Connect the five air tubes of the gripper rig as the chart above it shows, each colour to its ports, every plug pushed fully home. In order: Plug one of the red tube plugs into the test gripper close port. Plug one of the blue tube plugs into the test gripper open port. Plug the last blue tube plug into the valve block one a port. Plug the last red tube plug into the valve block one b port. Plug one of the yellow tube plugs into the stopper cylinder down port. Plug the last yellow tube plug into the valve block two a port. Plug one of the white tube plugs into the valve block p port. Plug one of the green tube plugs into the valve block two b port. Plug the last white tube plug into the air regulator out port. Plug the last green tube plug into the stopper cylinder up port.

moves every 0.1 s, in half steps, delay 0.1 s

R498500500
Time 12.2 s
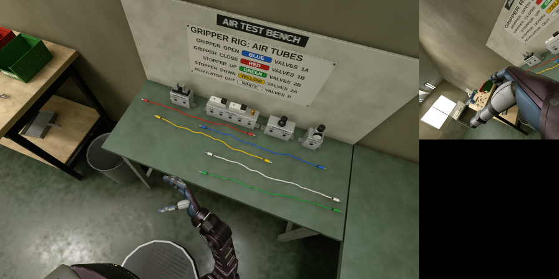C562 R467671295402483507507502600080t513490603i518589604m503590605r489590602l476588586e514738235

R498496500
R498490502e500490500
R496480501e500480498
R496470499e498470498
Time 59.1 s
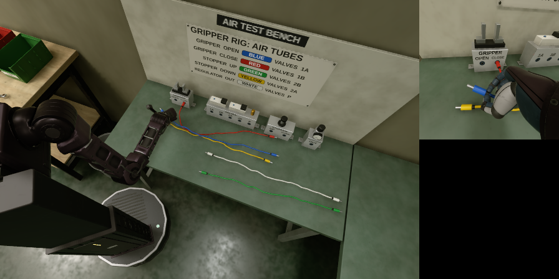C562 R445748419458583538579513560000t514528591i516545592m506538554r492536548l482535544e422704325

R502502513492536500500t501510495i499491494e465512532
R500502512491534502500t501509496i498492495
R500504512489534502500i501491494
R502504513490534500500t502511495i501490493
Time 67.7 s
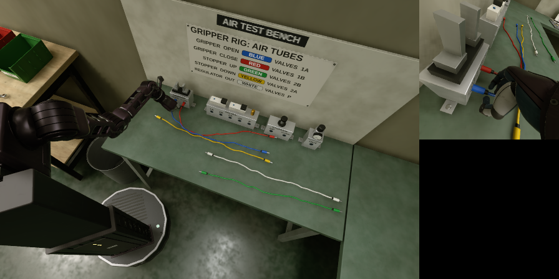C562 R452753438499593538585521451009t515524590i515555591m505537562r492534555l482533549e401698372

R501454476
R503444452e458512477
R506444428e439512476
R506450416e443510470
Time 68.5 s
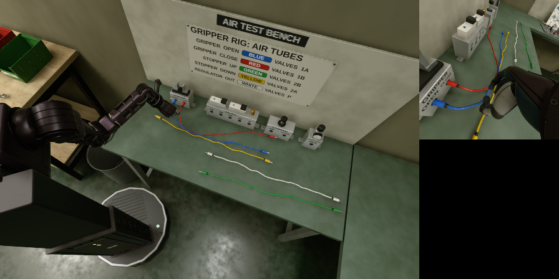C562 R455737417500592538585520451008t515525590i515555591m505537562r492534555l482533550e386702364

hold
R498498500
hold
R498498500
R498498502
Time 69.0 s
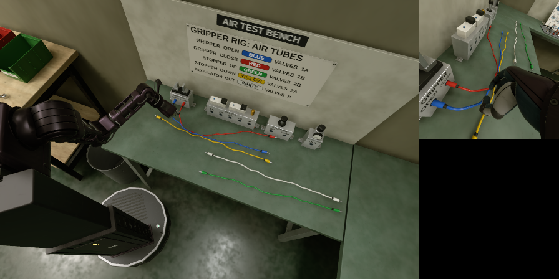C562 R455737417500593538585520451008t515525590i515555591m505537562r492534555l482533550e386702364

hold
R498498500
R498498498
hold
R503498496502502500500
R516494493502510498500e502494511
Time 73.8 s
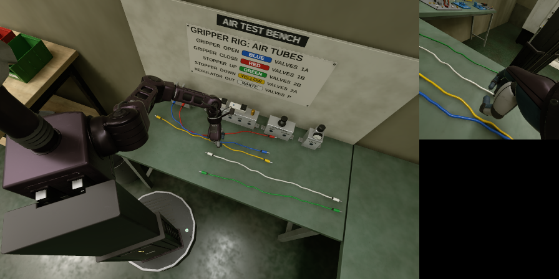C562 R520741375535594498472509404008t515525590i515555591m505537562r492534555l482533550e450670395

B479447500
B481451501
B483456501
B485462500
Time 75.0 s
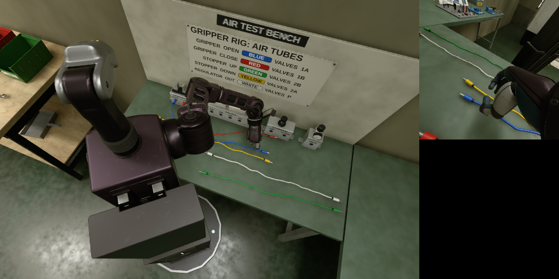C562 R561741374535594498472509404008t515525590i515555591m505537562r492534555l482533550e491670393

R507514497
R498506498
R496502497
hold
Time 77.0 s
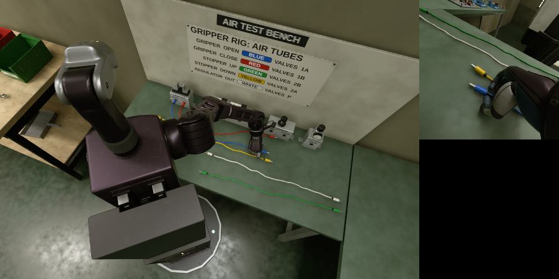C562 R566762371535594498472508404008t515525590i515554591m505537562r492534555l482533550e503683382

Ri500496501
Rt500502500i501496501
R498504502i501496501
Rt500502500i500496501
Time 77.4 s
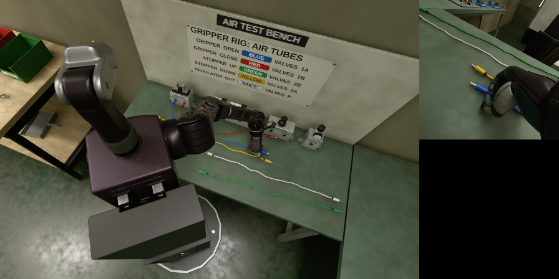C562 R566762371535594498472508404001t515529591i516549591m505537562r492534555l482533550e502683382

Rt500500499i499500500
Rt500504497i500497498m500500498r500500498l500500498
Rt501510495i501492496m500500497
Rr500500497
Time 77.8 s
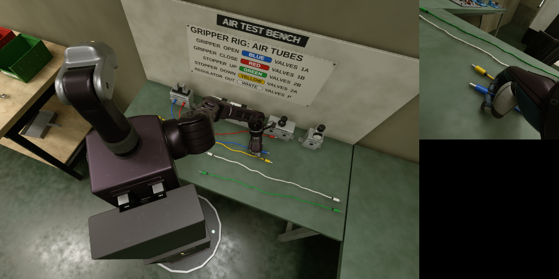C562 R566763371535594498472509404000t515529590i516547590m505537561r492534554l482533549e502683382

R498500502m500500497l501500498
R498486502502496498500r500500498e489488514
R498470500504488499500m500500497r500500498l501500498
R496462497507478497500t501506498i501494498r500500498l500500498
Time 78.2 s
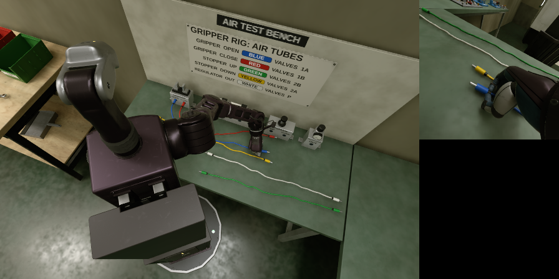C562 R566761372535594500474510404000t515530590i516547591m505537558r492534552l483533547e501682383

R496464497511470496500t501504499i501497499m500500497r500500498
R496464497511466494500i501496499r500500498l500500498
R496466497511464494500r500501498l500501499
R493468497511464494500
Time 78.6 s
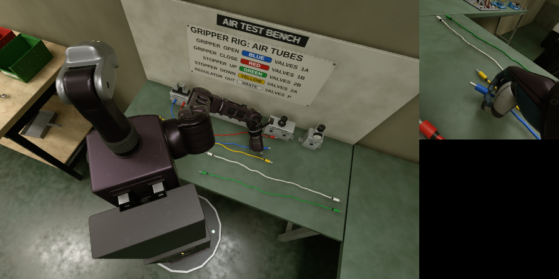C562 R566753372536592515496518402000t515529591i516547592m505537555r492534549l482533544e492678388

R489470496511466494500
R483474495511466494500
R477478493511464494500
R473484495511464494500e451514480
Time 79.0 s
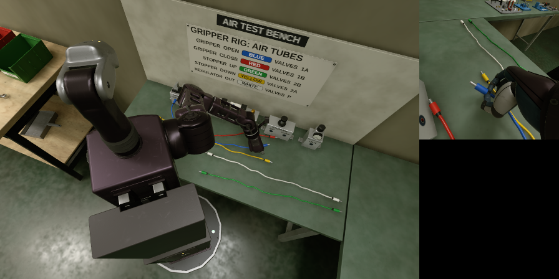C562 R563747372534588532522526406000t515529591i516547592m505537554r492534548l482534544e483675389

R471490494511464496500e452520472
R467494493513464496500e453524468
R467494493511468496500e457524467
R478496496507480495500t500506497i500495498r499501500e474516479
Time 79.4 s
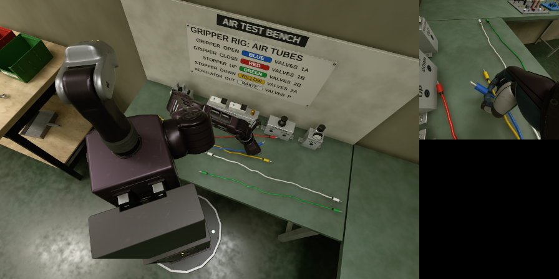C562 R557745371526584547546532417000t515529591i516547592m505537554r492534548l482534544e472679384

R492498498i500496498
hold
hold
hold
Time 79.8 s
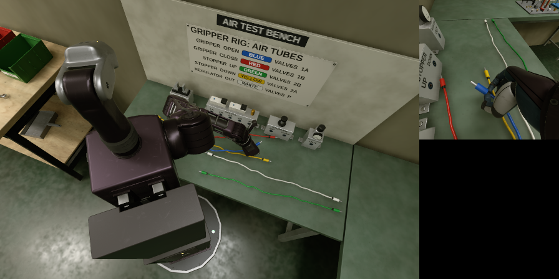C562 R555745371524583550552533421000t514529591i515546592m505537554r491535549l482534544e469680381

hold
B502502500
B508509500
B516519500
R491498502500500500500 B525529500
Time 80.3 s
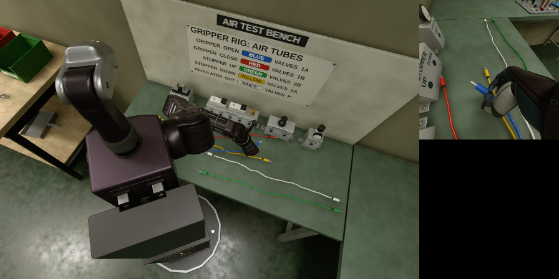C562 R554745372524583551551533421000t514529591i515546592m505537554r491535549l482534544e467680382

B532538501
B537543501
B539545500
B539545500
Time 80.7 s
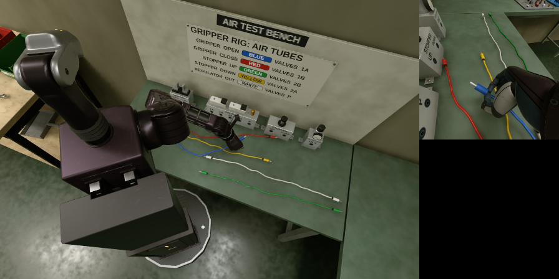C562 R534745380524583551552533421000t514529591i515547592m505537554r491535549l482534544e447680389

B535541501
B530536501
B523528500
B515518500
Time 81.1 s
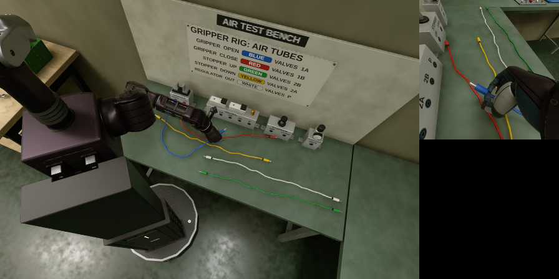C562 R511745389524583550552533421000t514530591i515547592m505537554r491535549l482534544e426680398

B506507500
hold
hold
hold
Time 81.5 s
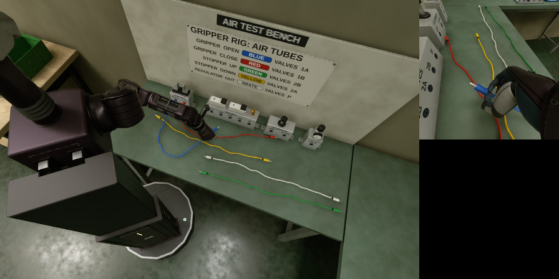C562 R506745391524583551552533421000t514530591i515547592m505537554r491535549l482534544e420681400

hold
hold
hold
hold
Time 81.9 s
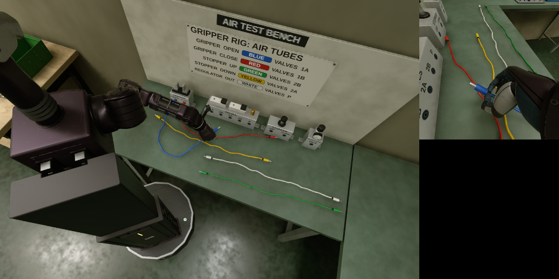C562 R506745391524583551552533421000t514530591i515547592m505537554r491535549l482534544e420680400

hold
R484502509499486504500e492498498
R470506519497472506500e486496497
R465506522497468507500e488496500
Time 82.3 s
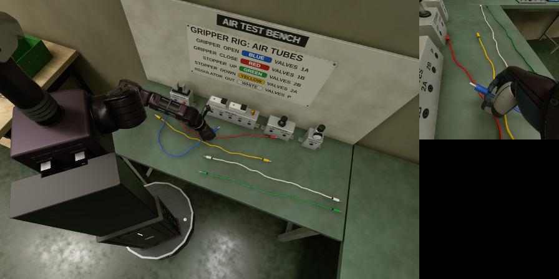C562 R505745391521583551554534423000t514530591i515547592m505537554r491535549l482534544e419680400

R467508522497466507500e492496500
R471508523496466509500e498496502
R477510524496466509500e503496505
R484512529498464508500e515496509
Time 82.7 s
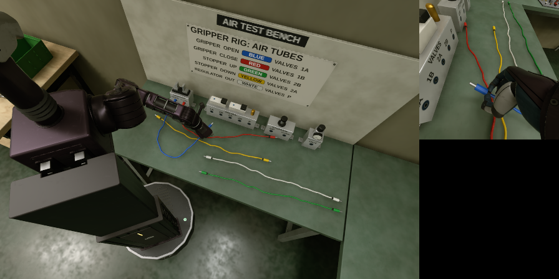C562 R498747396503586552570535437000t514530591i515547592m505537554r491535549l482534544e417679400

R494514531498464508500e524496513
R502514533496466509500e534498515
R508514532497468507500e538498516
R510514531499476506500
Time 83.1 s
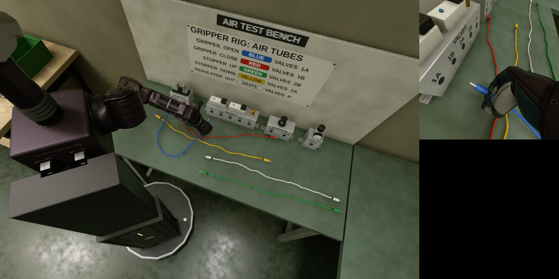C562 R496750403485586548581539456000t514530591i515547592m505537554r491535549l482534544e421678403

R511512527499486504500
R507506516500492502500
R501502506
hold
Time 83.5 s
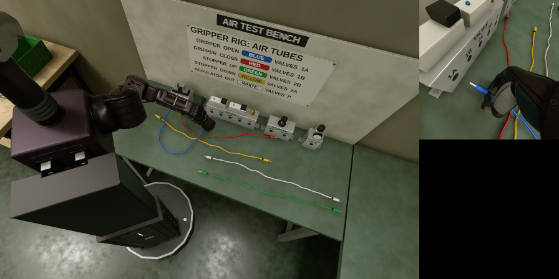C562 R498753409476586545585541466000t514530591i515547592m505537554r491535549l482534544e427679404

hold
hold
R503504515
R509508528498500500500
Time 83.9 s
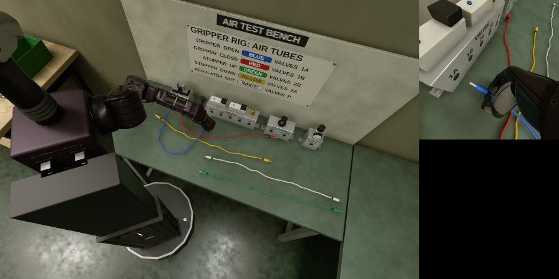C562 R498753409476586545585541467000t514530591i515547592m505537554r491535549l482534544e427679404

R508506530
R506500522
R504498511
hold
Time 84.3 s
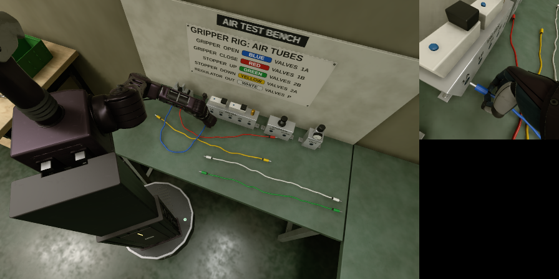C562 R500754415476587544585541466000t514530591i515547592m505537554r491535549l482534544e429677406

hold
hold
R498500500
R498502502
R498500502
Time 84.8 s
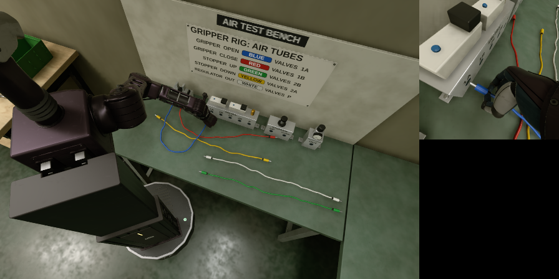C562 R500755415476587544585541466000t514530591i515547592m505537554r491535549l482534544e430677406

R500498502
R501498504
R501498506
R501498506
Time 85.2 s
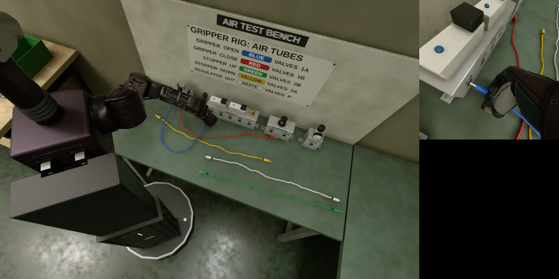C562 R500755416476587544585541466000t514530591i515547592m505537554r491535549l482534544e430677406

R501494506
R501492506
R501492506t501506497i501494497m500501499r500501499l500501499
R501494506t501507497i501493497
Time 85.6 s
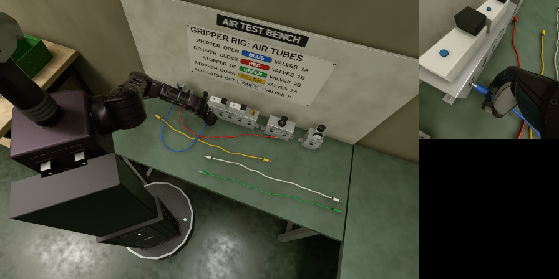C562 R500754417476587544585541466000t514530591i515547592m505537554r491535548l482534544e430676407

Rt502508496i502492496
R499496504500500500500i502491495m500500499
Rt502510495r500500499
Ri501490494
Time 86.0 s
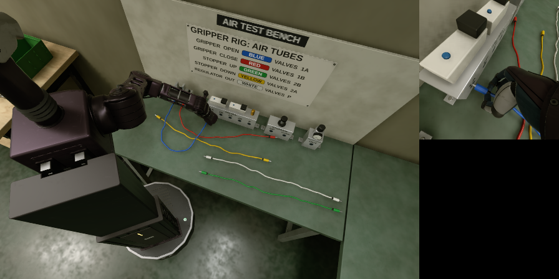C562 R501753418476587544585541466000t515530591i517547592m505538553r491536548l482535543e431676407

hold
Rt501511494i501488493
R499498506t502513493i502487492
R500498508
R502498513
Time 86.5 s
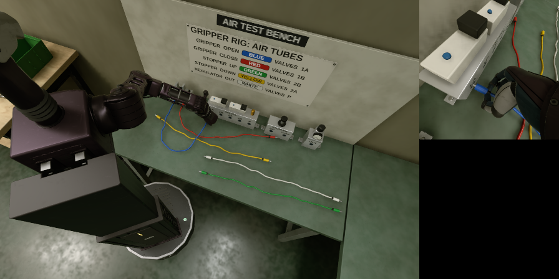C562 R501753418476587544585541466000t514530591i516547592m505538553r491536547l482535543e431676407

R503498517
R504498519
R504498521
R504498523
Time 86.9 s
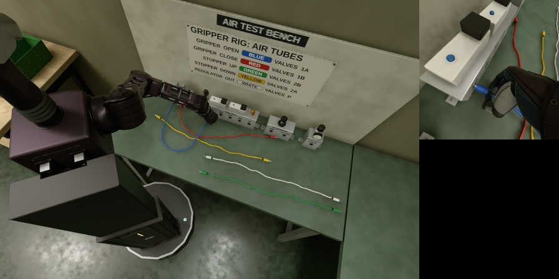C562 R501753419476587543585541466000t513531590i515547592m505538553r491536547l482535543e432675408

R502498519
R502498519
R502498521
hold
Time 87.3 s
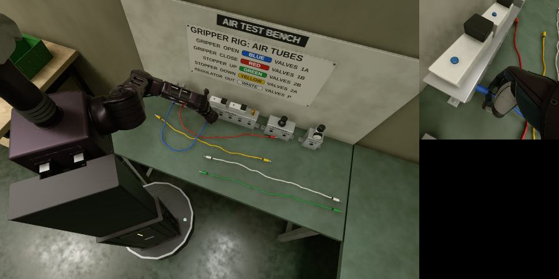C562 R501753420476587543585541465000t513531590i515547592m505538553r491536547l482535543e432675408

R502498519
R500498510
R498500502
R495500495
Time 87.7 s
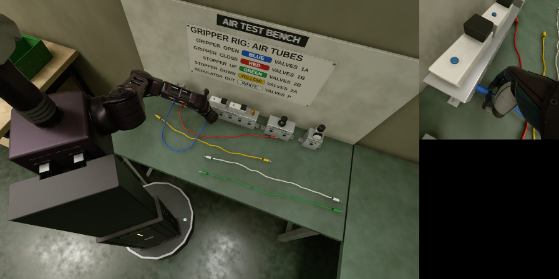C562 R501753420476587544585541465000t513531591i515547592m505538553r491536547l482535543e432675408

R494500491
hold
R495498493
R495498493
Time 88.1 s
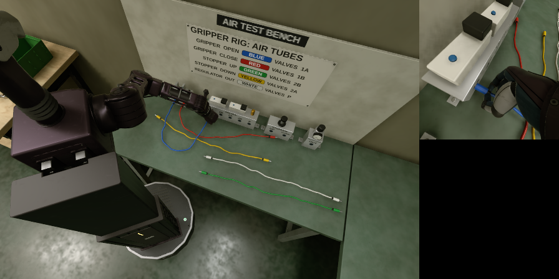C562 R501753419476587544585541466000t515531591i515547592m505538553r491536547l482535543e431676408

hold
hold
Rt501510495i502490494m500500501
Rt499496503i499504502m500499504r500500501l501498502
Rt498480507i497522506m500499507r500499504l501497504
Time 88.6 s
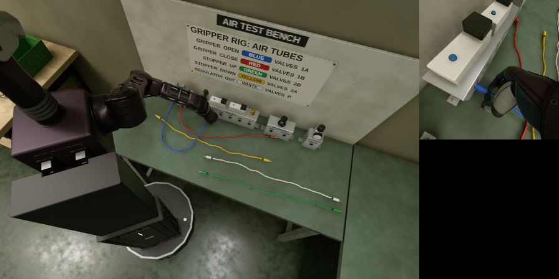C562 R501753419476587544585541466000t515531591i516547592m505538553r491536547l482535543e431676408

Rt497475506i497528506m500501506r500498508l500499504
Rt498479503i497523503m500500505l500500503
Rt499488500i499511500m500500504l500500501
R502488492t500495500l500500501
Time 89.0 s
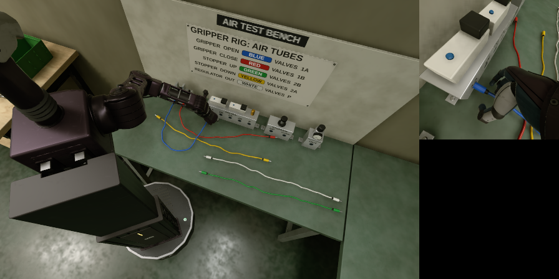C562 R500753418476587544585541466034t513508597i513573599m505537560r491534554l482533547e431676407

R505468483m500500501l500500501
R501450472502498498500
R490436459504494499500l501500501
R495440452504490499500
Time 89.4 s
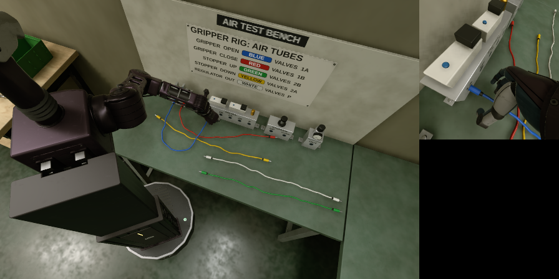C562 R501747415476587544585541467040t513503597i512576598m505537563r491534555l482533549e429674408

R520456451504490499500
R532476461504494499500l500500501e537512497
R520492481
hold
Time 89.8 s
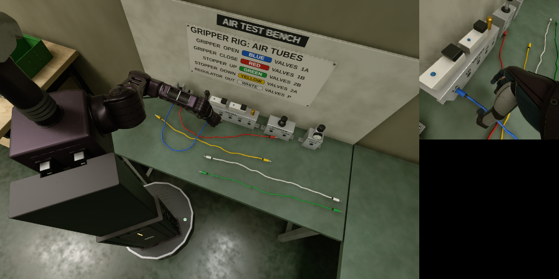C562 R504738406474585545587541473040t513503597i512576598m505537562r491534555l482533549e431676407

R496498499
hold
B498497500
B491490500
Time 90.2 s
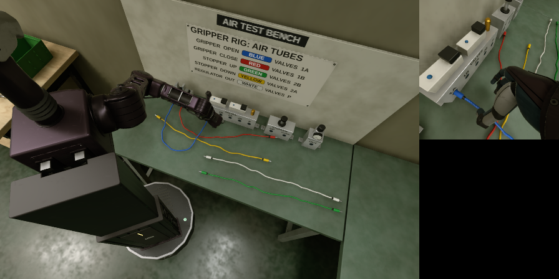C562 R505738406474585545587541473040t513503597i512576598m505537562r491534555l482533550e432676408

B482480500
B474470500
B468462499
B463457499
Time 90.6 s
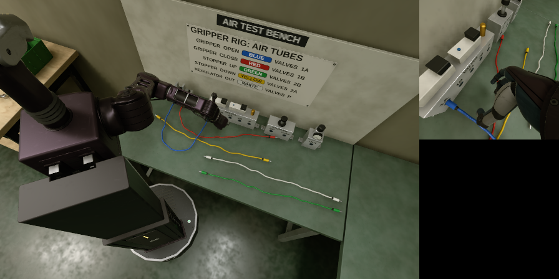C562 R514737402475585545587540473040t513503597i512576598m505537562r491534555l482533550e442676404

B460454500
B461455500
B464458500
B469464500
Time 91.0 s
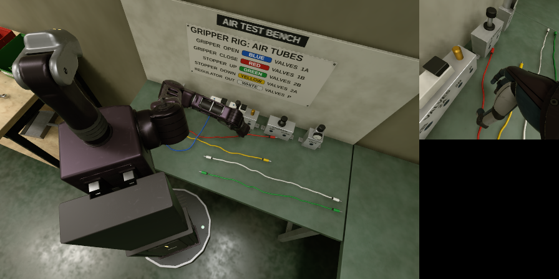C562 R539738392474585545587541473040t513503597i512576598m505537562r491534555l482533550e466676394

B476472500
B484481499
B493492500
hold
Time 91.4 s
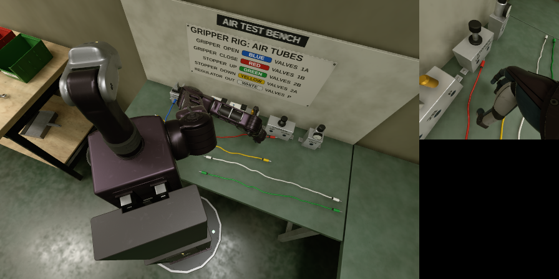C562 R555738385474585546587541473040t513503597i512576598m505537562r491534555l482533550e482675388

hold
hold
hold
hold
